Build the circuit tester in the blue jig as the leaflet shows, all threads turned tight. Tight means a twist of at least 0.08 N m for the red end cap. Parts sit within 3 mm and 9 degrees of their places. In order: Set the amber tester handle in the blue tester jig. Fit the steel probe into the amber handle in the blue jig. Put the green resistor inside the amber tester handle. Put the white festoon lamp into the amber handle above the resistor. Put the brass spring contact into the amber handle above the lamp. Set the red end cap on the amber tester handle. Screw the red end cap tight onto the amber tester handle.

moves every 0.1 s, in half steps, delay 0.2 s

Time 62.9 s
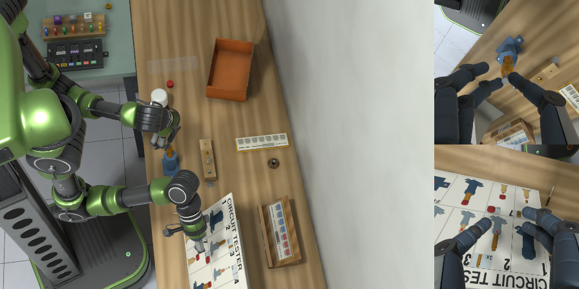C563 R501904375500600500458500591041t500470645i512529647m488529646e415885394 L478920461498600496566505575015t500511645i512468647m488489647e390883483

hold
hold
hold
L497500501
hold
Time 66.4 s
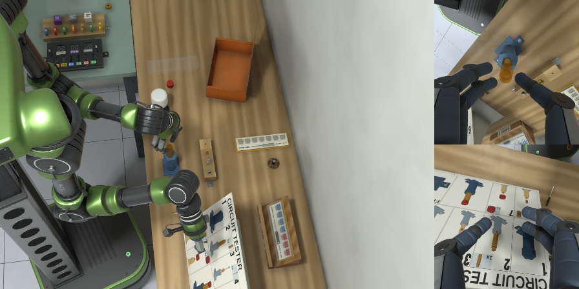C563 R501904375500600500458500591041t500470645i512529647m488529646e415885394 L478923461498600495566505575026t500520645i512475646m488480647e389884484

hold
Li500502500
Lt500499500m500502500
L512490496500502500500t500498500
L533476492501504498500t500499500
L565474483501506498500t500499500i500502500m500502500
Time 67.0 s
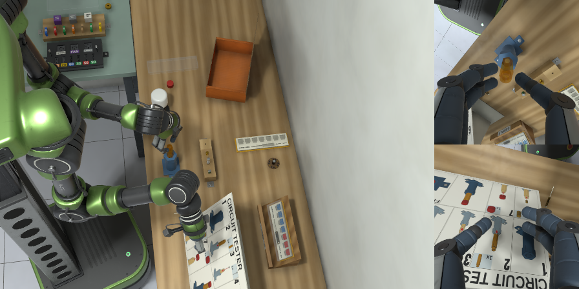C563 R501904375500600500458500591041t500470645i512529647m488529646e415885394 L478923461498600495566505575023t500520645i512480647m488481647e390883483

L593482477503508499500i500501500
L610504472503510499500t500498500i500501500
L617526471503512497500t500499500
L605556473503512497500t500498499i500502499m500502499
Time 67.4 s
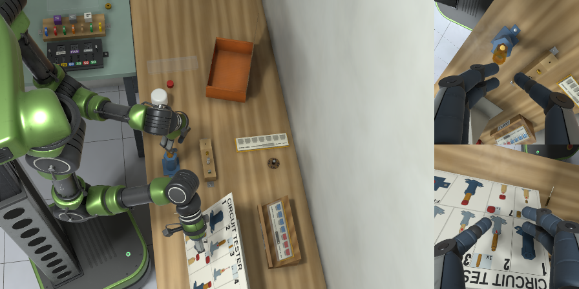C563 R500904375500600500458500591041t500470645i512529647m488529646e415885394 L489920458498600496569504573020t500519645i512481647m488483647e402880479

L589580477503512497500t500499500i500502500m500499500
L565598483501512496500m500499500
L544606487501510496500m500499500
L524604492501510496500
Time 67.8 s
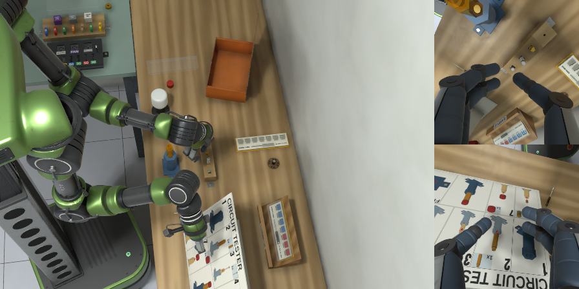C563 R501904375500600500458500591041t500470645i512529647m488529646e415885394 L507929454499600499573502568017t500517645i512483646m488484646e415873474

L512594496501508496500
L505576498t500501500
L500560500501504498500
L498538499
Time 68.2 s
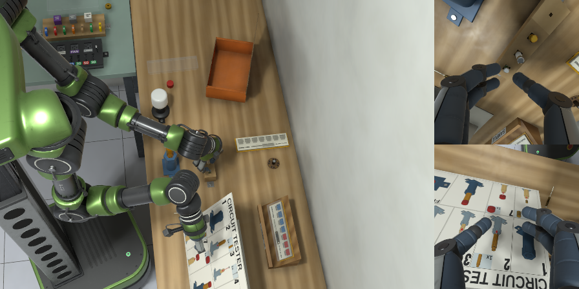C563 R501904375500600500458500591041t500470645i512529647m488529646e415885394 L512946453500600500577500564017t500517645i512483646m488483646e420869472

hold
hold
hold
hold
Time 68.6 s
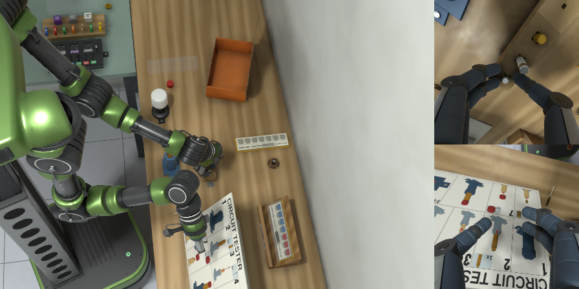C563 R501904375500600500458500591041t500470645i512529647m488529646e415885394 L512952452500600500578500563018t500518645i512483646m488483646e422868471

Lt500497501i500497500m500503501
hold
Lt500496501i500497500
Lt500496501i500496500m500503501
Lt500496500i500496500m500503500
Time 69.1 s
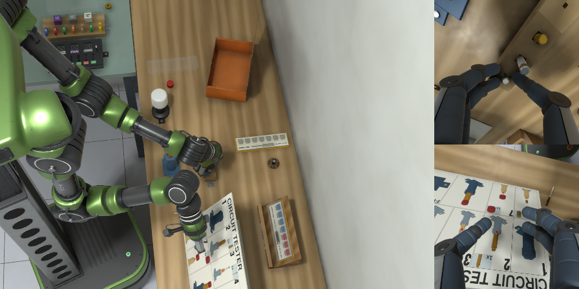C563 R501904375500600500458500591041t500470645i512529647m488529646e415885394 L512952452500600500578500563016t500516646i512481646m488485647e422868471

Lt500495499i500496500m500505499
Lt500493498i500496500m500506498
Lt500493497i500495500m500505498
Lt500494497i500495500m500506498
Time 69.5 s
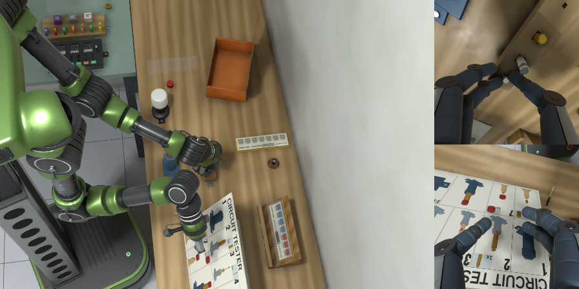C563 R501904375500600500458500591041t500470645i512529647m488529646e415885394 L512952452500600500578500563012t500511646i512477647m488489647e422868471

L497500501t500496497i500495500
Lt500498498i500495500
Lt500499499i500495500
Lt500501500i500497500m500506498
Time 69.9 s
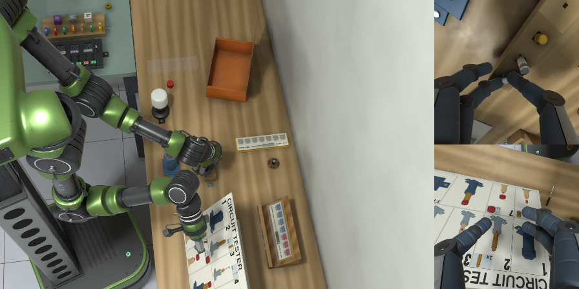C563 R501904375500600500458500591041t500470645i512529647m488529646e415885394 L512952452500600500578500563013t500509645i512471647m488489647e422868471

hold
L497486503
L497462503
L494430504t500498501m500499500
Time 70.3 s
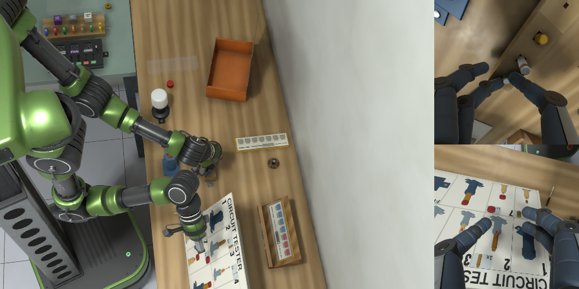C563 R500904375500600500458500591041t500470645i512529647m488529646e415885394 L512952452500600500578500563016t500512645i512468647m488490647e422868471

L488404504
L476390506m500497501
L470402505
L476436506t500500499
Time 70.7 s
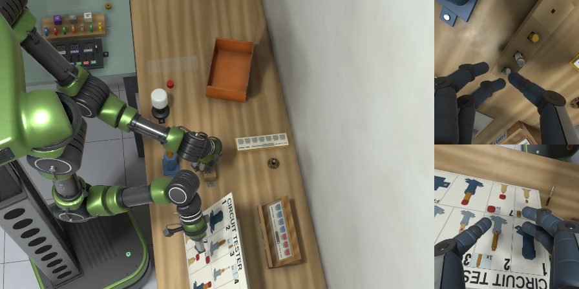C563 R501904375500600500458500591041t500470645i512529647m488529646e415885394 L511941453501600500578499563014t500510646i512468647m488491646e417872473

hold
hold
Lt500501500
hold
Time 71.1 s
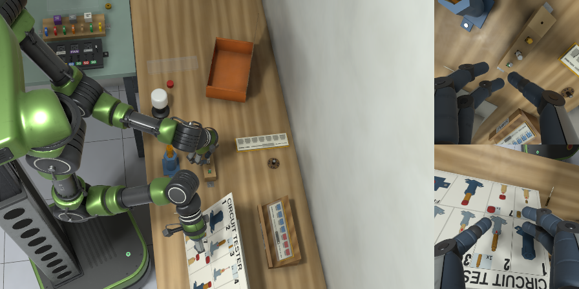C563 R500904375500600500458500591041t500470645i512529647m488529646e415885394 L508931453500600500578500563014t500510645i512468647m488490647e414874474

L497504501t500509500i500514500m500492500
L502520501
L507538498500502500500
L512548498
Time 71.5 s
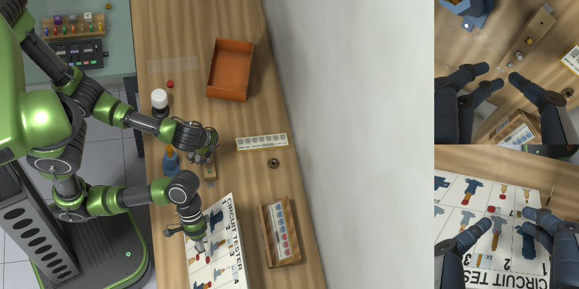C563 R501904375500600500458500591041t500470645i512529647m488529646e415885394 L508931453500600500578500563018t500515645i512474647m488487647e414874474

L513554499500502500500i500502500
L512554498500502500500
L507556498
L500556500
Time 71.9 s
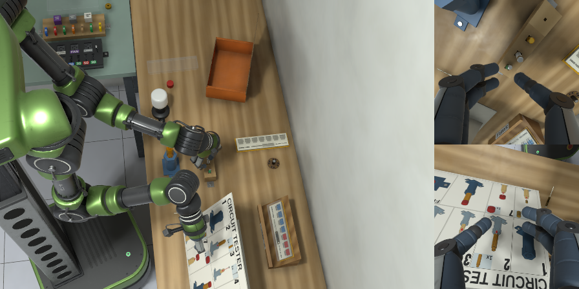C563 R501904375500600500458500591041t500470645i512529647m488529646e415885394 L510939453500600500578500562020t500519645i512481647m488482647e417872473

L497552501499502497500
L495544502
L495534502
hold
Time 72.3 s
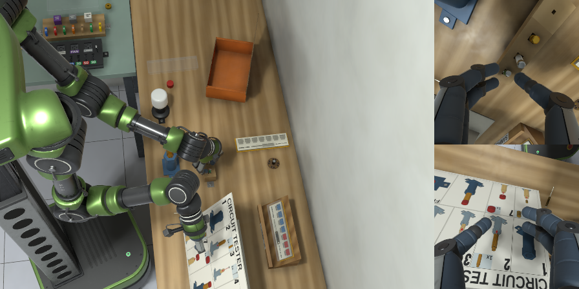C563 R501904375500600500458500591041t500470645i512529647m488529646e415885394 L511949453500600500579500561020t500519645i512482647m488482647e419870472

L497508501500500500500
hold
hold
hold
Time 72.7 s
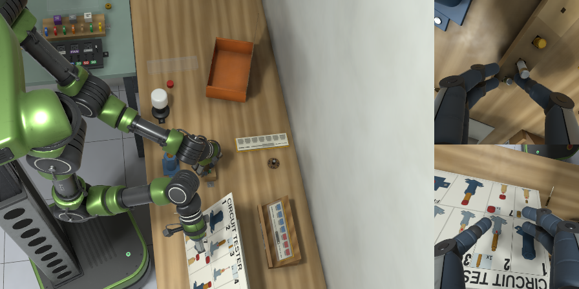C563 R501904375500600500458500591041t500470645i512529647m488529646e415885394 L511952453500600500579500561020t500519645i512482647m488482647e420870472

L497498497
L498498495
L497498492
L496496494
L496496494
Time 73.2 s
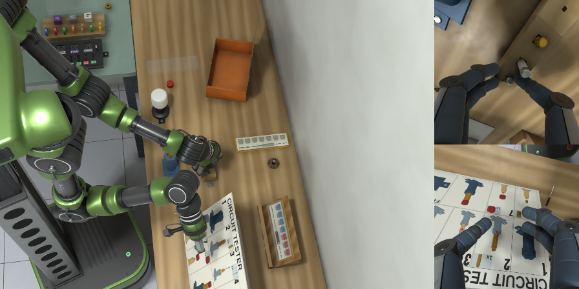C563 R501904375500600500458500591041t500470645i512529647m488529646e415885394 L511952452500600500579500561020t500519645i512482647m488482647e420869472

L496496494
hold
L497496497
hold
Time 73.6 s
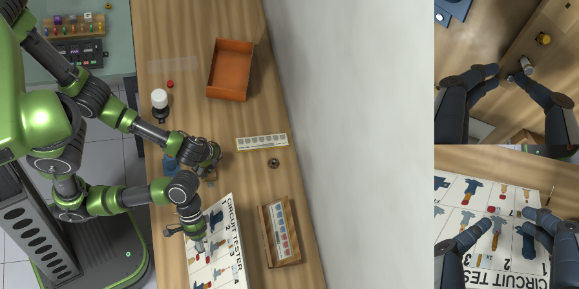C563 R501904375500600500458500591041t500470645i512529647m488529646e415885394 L511952451500600500579500561020t500519645i512482647m488482647e420869471

L498498499
L499500502
L502502505
L505502509
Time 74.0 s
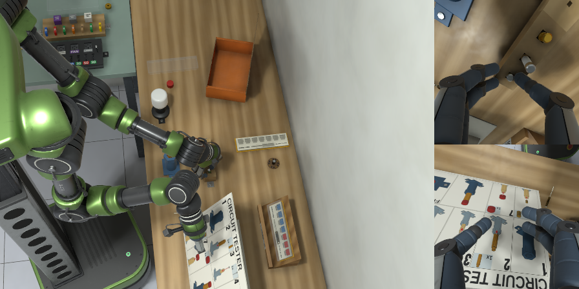C563 R501904375500600500458500591041t500470645i512529647m488529646e415885394 L511952451500600500579500561020t500519645i512482647m488482647e420869471

L505502509
hold
hold
hold
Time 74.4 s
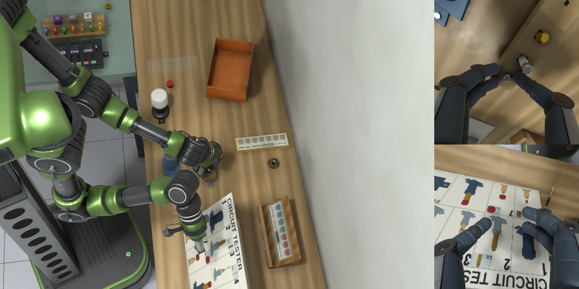C563 R501904375500600500458500591041t500470645i512529647m488529646e415885394 L512952452500600500579500561020t500519645i512482647m488482647e422868471

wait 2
L496498505
L493496508
L493496508
hold
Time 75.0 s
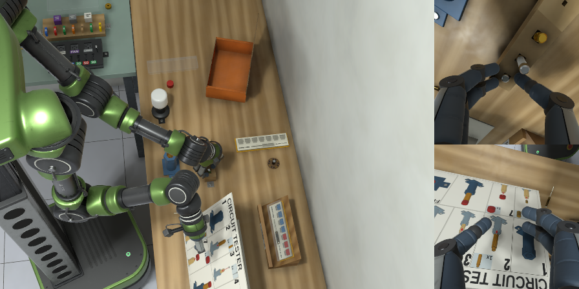C563 R501904375500600500458500591041t500470645i512529647m488529646e415885394 L512952452500600500579500561020t500519645i512482647m488482647e421869472

hold
hold
Lt500497501i500497499m500503500
hold
Lt500497501i500496500m500503501
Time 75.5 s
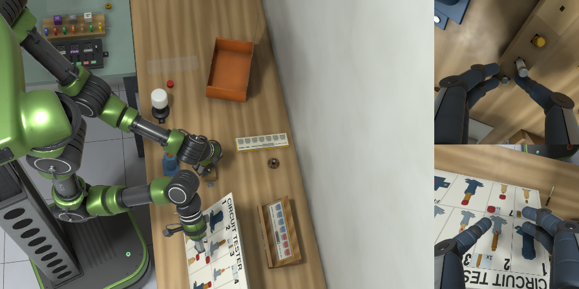C563 R501904375500600500458500591041t500470645i512529647m488529646e415885394 L511952453500600500579500561020t500519645i512481646m488483647e421869472

Lt500495500i500495501m500503501
Lt500494499i500495500m500504500
Li500495500m500505499
Li500495500
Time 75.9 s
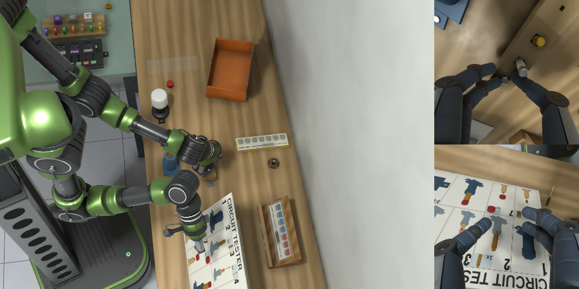C563 R501904375500600500458500591041t500470645i512529647m488529646e415885394 L511952453500600500579500561015t500513646i512476646m488487648e421869472

Lt500499500i500495500
Li500495500
Li500495500
Li500497500m500502499
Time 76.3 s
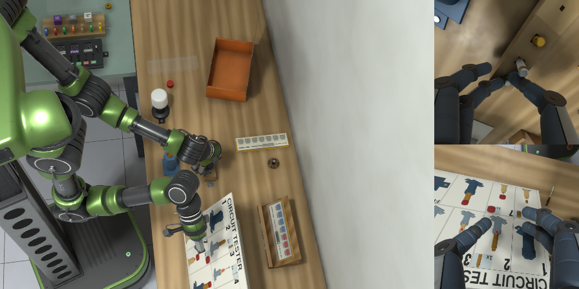C563 R501904375500600500458500591041t500470645i512529647m488529646e415885394 L511952453500600500579500561014t500511646i512470646m488489647e421869472

Lm500503499
Lm500504499
hold
Lt500499500m500503500
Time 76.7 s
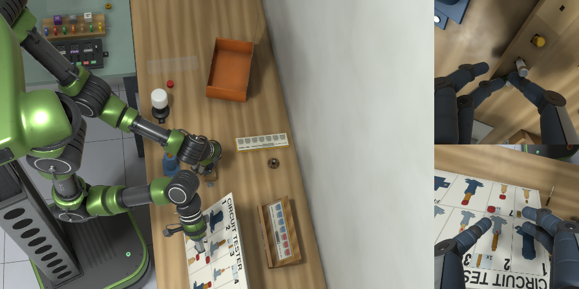C563 R501904375500600500458500591041t500470645i512529647m488529646e415885394 L511952453500600500579500561015t500511646i512468646m488491646e421869472

L498498499t500498499
L499498497m500502500
Lm500501499
L499500497t500498499m500500499
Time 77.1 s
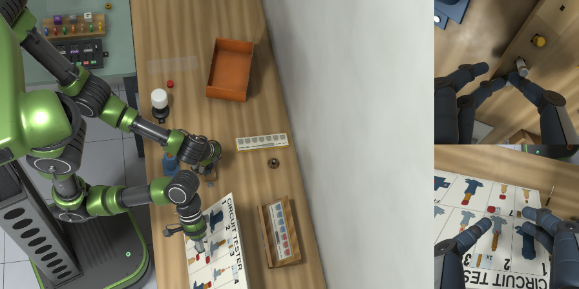C563 R500904375500600500458500591041t500470645i512529647m488529646e415885394 L511952453500600500579500561015t500511645i512468646m488491647e421869472

L497500497
hold
Lt500501501
hold
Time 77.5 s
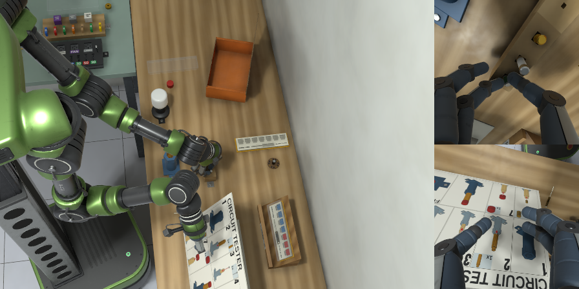C563 R501904375500600500458500591041t500470645i512529647m488529646e415885394 L512952452500600500579500561013t500509645i512468646m488490646e421869472

hold
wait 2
Lt500504500m500496500
hold
Lt500504500m500496500
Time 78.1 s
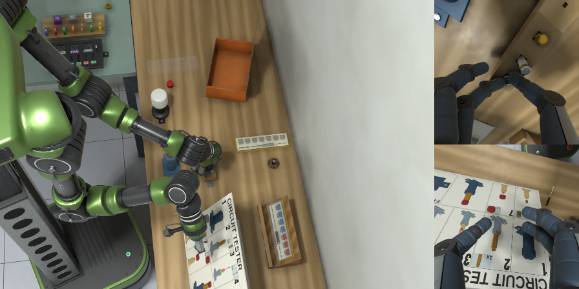C563 R501904375500600500458500591041t500470645i512529647m488529646e415885394 L512952452500600500579500561016t500511646i512468646m488490646e421869471

Lm500497500
hold
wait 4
L503498499500496500500
L507498498500492500500
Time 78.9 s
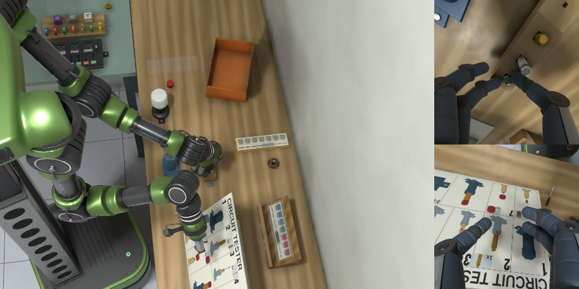C563 R501904375500600500458500591041t500470645i512529647m488529646e415885394 L512952452500600500579500561022t500515646i512468646m488485646e421869471

L510498497
L508498497
hold
hold
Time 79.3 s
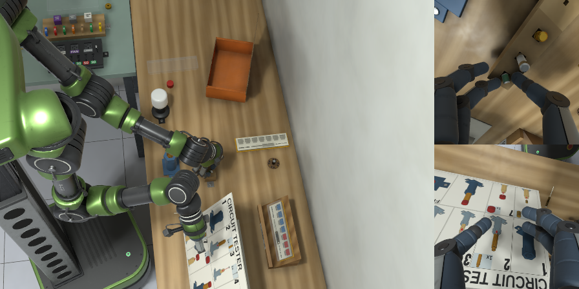C563 R501904375500600500458500591041t500470645i512529647m488529646e415885394 L513952452500600500577500564022t500515646i512468646m488485646e424867470

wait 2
Lt500496500m500503500
hold
L499498502t500495500
Lm500503500
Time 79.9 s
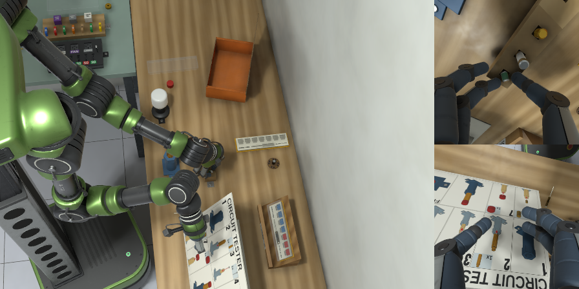C563 R500904375500600500458500591041t500470645i512529647m488529646e415885394 L513952451500600500577500564020t500514646i512468646m488486646e424866470

hold
Lt500497499m500503500
Lt500496498m500503500
Lt500495498
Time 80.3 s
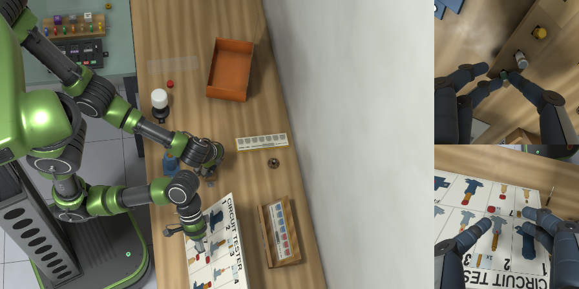C563 R501904375500600500458500591041t500470645i512529647m488529646e415885394 L514952452500600500577500564016t500510646i512468646m488488647e424866470

Lt500495498m500503500
Lt500496499m500504500
hold
hold
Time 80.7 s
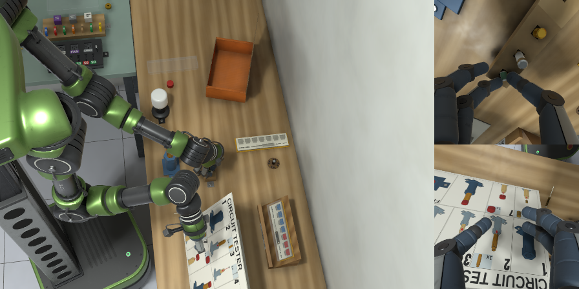C563 R501904375500600500458500591041t500470645i512529647m488529646e415885394 L514952452500600500577500564014t500508645i512468646m488488648e424866470

hold
Lt500504500m500498499
Lt500503499m500497499
Lt500503499
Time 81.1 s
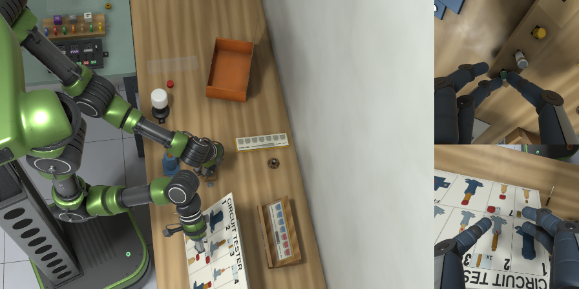C563 R500904375500600500458500591041t500470645i512529647m488529646e415885394 L514952452500600500577500564014t500508645i512468646m488488649e424866470

Lt500503499m500498499
Lt500501501m500501499
Lt500500501m500503499
hold
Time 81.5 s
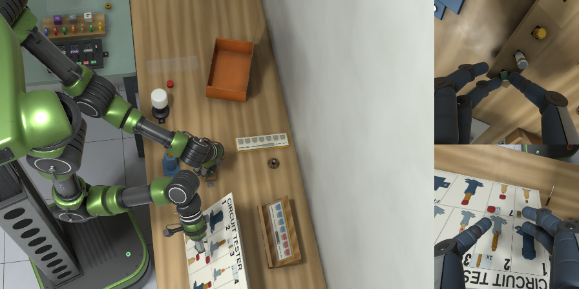C563 R501904375500600500458500591041t500470645i512529647m488529646e415885394 L514952452500600500577500564019t500512644i512468646m488486647e424866470

Lm500502500
hold
hold
hold
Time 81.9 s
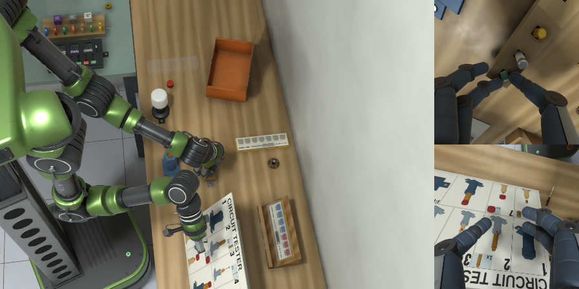C563 R501904375500600500458500591041t500470645i512529647m488529646e415885394 L514952452500600500577500564017t500512645i512468646m488488646e424866470

hold
L497486501
L497474501
L496458500
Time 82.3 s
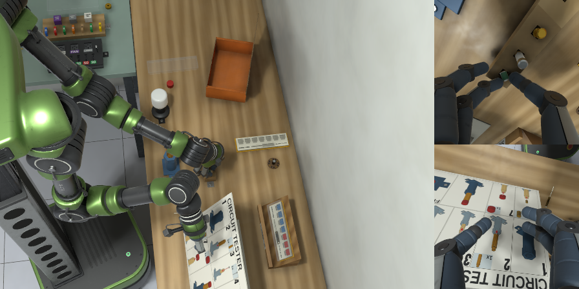C563 R501904375500600500458500591041t500470645i512529647m488529646e415885394 L514952452500600500577500564017t500512645i512468646m488489647e424866470

L496450500
L496450500
L497458501
L496472500
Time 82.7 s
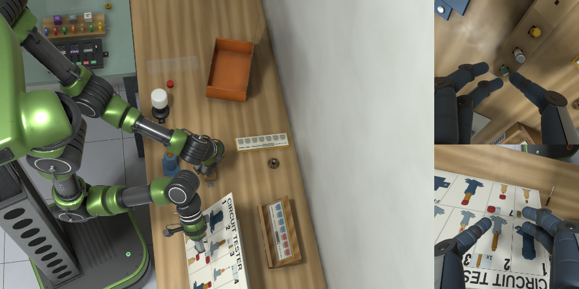C563 R501904375500600500458500591041t500470645i512529647m488529646e415885394 L514946452500600500577500564017t500512645i512468646m488489647e422868471

hold
hold
hold
L497498501
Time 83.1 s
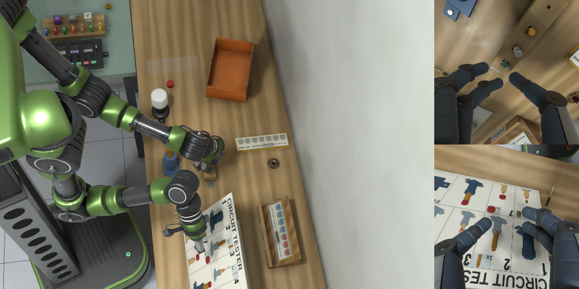C563 R501904375500600500458500591041t500470645i512529647m488529646e415885394 L513941451500600500577500564017t500512645i512468646m488489647e421869472

hold
Lt500504501i500498501m500497501
Lt500518505i500488503m500482505
Lt500536506i500478503m500462505
Lt500549501i500467500m500456502
Lt500544495i500470497m500458496
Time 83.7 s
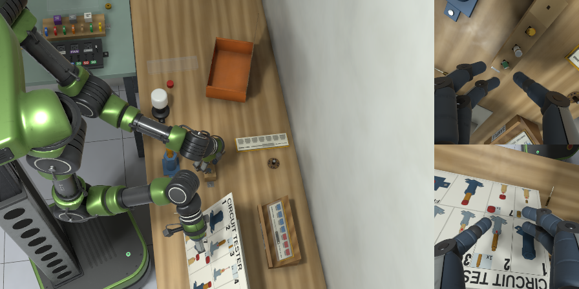C563 R501904375500600500458500591041t500470645i512529647m488529646e415885394 L513941452500600500577500564049t500530650i512456649m488471652e421869472

Lt500529494m500470494
hold
hold
hold
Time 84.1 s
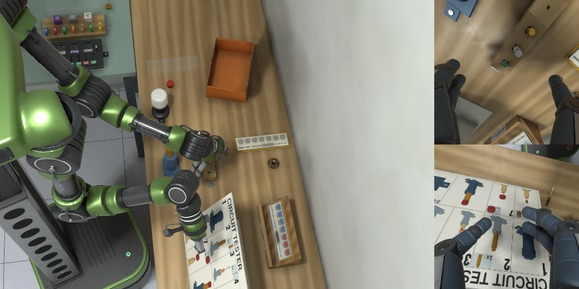C563 R501904375500600500458500591041t500470645i512529647m488529646e415885394 L513941452500600500577500564126t500574646i512427647m488428647e421869472

L498488493490488498500t500492500i500509500m500508500
L500480483479476498500t500488500i500512500m500512500
L502478473467462496500t500489500i500511500m500511500
L502484467461452495500t500490499i500511499m500510499
